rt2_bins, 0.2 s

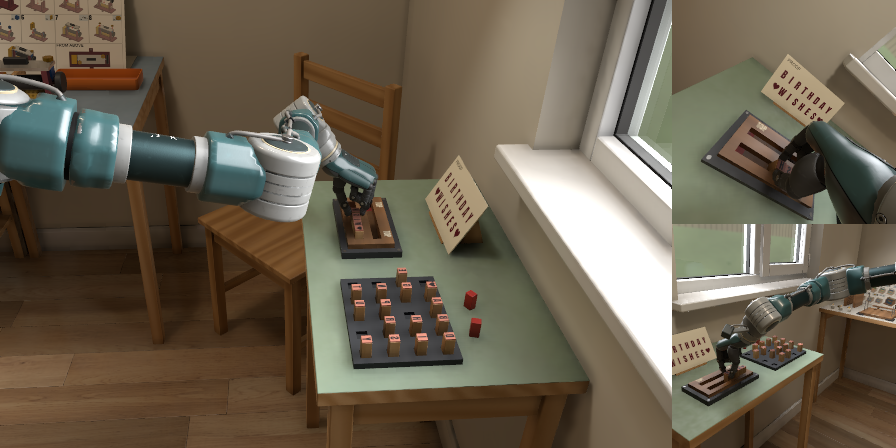R 675 -175 47, 3 0 -100, 76 -65 3, 4, tips 15 34 124, 16 60 126, 7 45 62, -10 42 56, -22 41 51. Base. Camera -125 -894 687, 61 59 -53, 71 -71 3

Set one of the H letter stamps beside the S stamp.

0 129 128 126 128 128 128 255 128 128 128 128 128 128 128 128 128 128 128 128 128 128 128 128 128 128
